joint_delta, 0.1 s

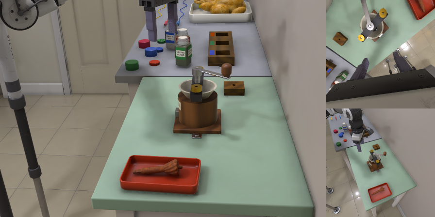R joints -24 107 75 100 70 101 139, 658 -234 236, 0 0 -100, -63 -78 0, 70. Torso joints 603. Camera 637 -1213 512, 1 90 -44, 100 -4 -5

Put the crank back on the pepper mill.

done
